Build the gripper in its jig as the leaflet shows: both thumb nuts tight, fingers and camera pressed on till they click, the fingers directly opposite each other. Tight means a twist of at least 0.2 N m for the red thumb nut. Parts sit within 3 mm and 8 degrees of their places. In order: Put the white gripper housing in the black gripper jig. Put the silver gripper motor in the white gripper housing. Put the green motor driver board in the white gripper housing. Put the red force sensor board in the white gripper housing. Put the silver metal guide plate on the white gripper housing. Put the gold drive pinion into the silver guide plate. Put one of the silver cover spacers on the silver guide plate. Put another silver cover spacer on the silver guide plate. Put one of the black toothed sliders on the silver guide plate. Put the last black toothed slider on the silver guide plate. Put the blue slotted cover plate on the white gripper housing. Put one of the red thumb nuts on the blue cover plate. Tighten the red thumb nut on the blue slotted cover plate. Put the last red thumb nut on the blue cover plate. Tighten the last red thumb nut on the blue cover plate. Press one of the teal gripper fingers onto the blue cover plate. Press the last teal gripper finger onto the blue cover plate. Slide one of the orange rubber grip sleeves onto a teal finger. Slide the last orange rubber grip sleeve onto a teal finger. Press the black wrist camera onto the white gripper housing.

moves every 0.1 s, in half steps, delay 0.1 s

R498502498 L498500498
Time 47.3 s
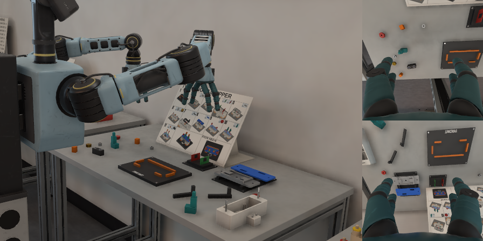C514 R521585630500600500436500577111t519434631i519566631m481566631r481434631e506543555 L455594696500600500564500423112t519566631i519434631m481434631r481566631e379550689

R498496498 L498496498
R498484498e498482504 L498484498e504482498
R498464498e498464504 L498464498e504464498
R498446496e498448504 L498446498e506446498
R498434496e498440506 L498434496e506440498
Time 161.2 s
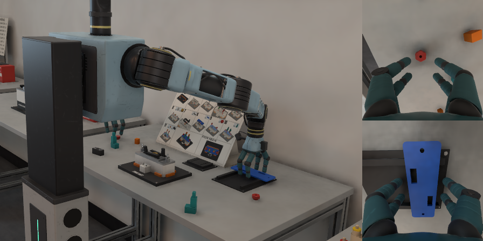C514 R573648639500600499573500568077t518453631i519547631m481547631r481453631e543565573 L429643740500600500559500419045t518531631i519470631m481469631r481530631e383553690

R500502496502500500500t500513500i500488500m500488500r500512500
hold
R500504496502498500500t500512500i500489500m500488500r500512500
R498502498502498500500i500495500m500495500r500505500
R498502498t500501500i500499500m500499500r500501500
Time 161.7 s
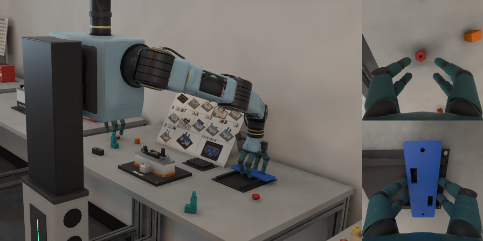C514 R573648639500600500573500568055t518465631i519537631m481536631r481464631e544566573 L429644740500600500559500419045t518531631i519470631m481469631r481530631e383553690

R498498498t500511498i500483497m500484497r500516497
R498486498t500520495i500468492m500469492r500530492
R498468496t500525493i500462487m500462488r500537488
R498444496t500521495i500466490m500467490r500532491
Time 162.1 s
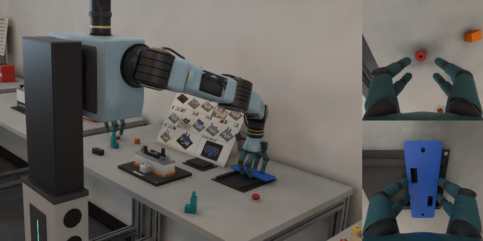C514 R573648639500600500573500568052t518467631i519535631m481535631r481466631e544565573 L429644740500600500559500419045t518531631i519470631m481469631r481530631e383553690

R490426497t500518496i500471492m500471492r500527493
R452422502t500516497i500474494m500475494r500523494
R411426509t500514498i500477495m500477495r500521496
R371440514t500513498i500479496m500479496r500519496
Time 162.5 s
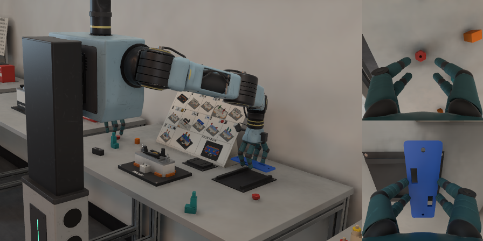C514 R571638639500600501573499569051t518467630i519535631m481535631r481467631e548560569 L430644740500600500559500419045t518531631i519470631m481469631r481530631e383553690

R350450517t500512498i500480496m500480496r500518496
R340458518m500481496
R336462520
R334464518
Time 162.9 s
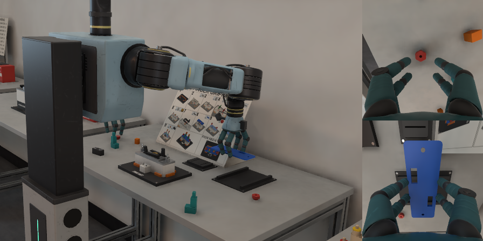C514 R547628642501600501573499568052t518467631i519535631m481535631r481466631e549555567 L429644740500600500559500419045t518531631i519470631m481469631r481530631e383553690

R334464518
R334462518
R334462520
R336464520
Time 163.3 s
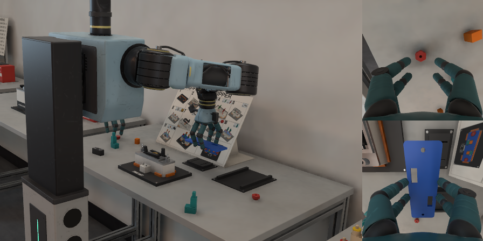C514 R525623644501600501573499569052t518467631i519535631m481535631r481466631e547554572 L429644740500600500559500419045t518531631i519470631m481469631r481530631e383553690

R338468520
R348484517
R365504514
R407532507
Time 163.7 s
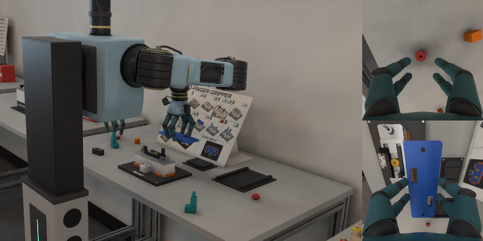C514 R497618648501600500573499568052t518467631i519535631m481535631r481466631e538553585 L429644740500600500559500419045t518531631i519470631m481469631r481530631e383553690

R448550502
R480544499
R494528498
hold
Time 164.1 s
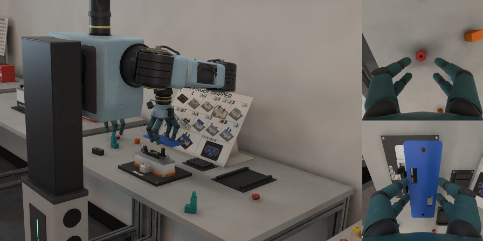C514 R488624649500600500573500568052t518467631i519535631m481535631r481466631e534556589 L429644740500600500559500419045t518531631i519470631m481469631r481530631e383553690

hold
hold
hold
R500480498 L519496483t500496501i500505501m500506500r500495500
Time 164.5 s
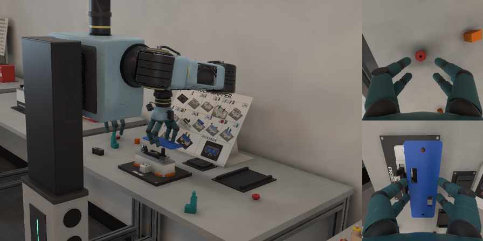C514 R488625649500600500573500568052t518467631i519535631m481535631r481466631e534557589 L429644740500600500559500419045t518531631i519470631m481469631r481530631e383553690

R504462494 L543492467500498500500i500505501
R528450474 L577484442t500495501i500505500r500495500
R556454448 L602480419500496500500t500495500i500506500m500506500r500494500
R586472424 L620476399500496500500t500494500i500506500m500506500r500494500e539494513
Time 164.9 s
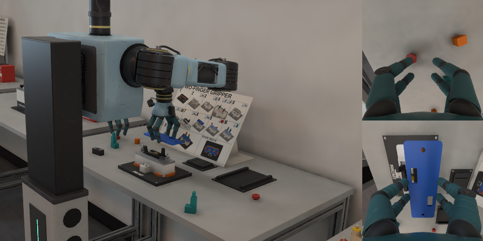C514 R491619646500600501573499568052t518467631i519535631m481535631r481466631e538553585 L439642734500600500560500420034t518525632i519475631m481475632r481525631e384553691

R603494405 L627474387500496500500t500494500i500506500m500506500r500494500
R614510398 L623472379500496500500t500494500i500506500m500506500r500494500
R616518394 L618472372500496500500t500494500i500506500m500506500r500494500
R616520396 L610472366500496500500t500494500i500506500m500506500r500494500
